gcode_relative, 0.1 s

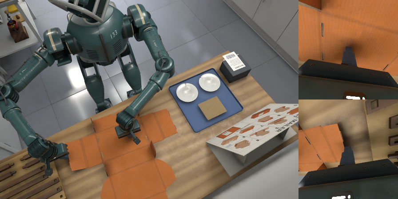R 520 -345 42, -1 17 -99, 1 -99 -17, 0. L 522 -25 15, 0 0 -100, 0 -100 0, 0. Base. Camera 910 -34 1121, -44 14 -89, 36 93 -3

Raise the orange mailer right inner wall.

T1 G91 G1 X-0.1 Y4.2 Z5.1 A3.2 B0.0 C-0.2 S0.0
T2 G91 G1 X0.0 Y0.0 Z0.0 A0.0 B0.0 C0.0 S0.5
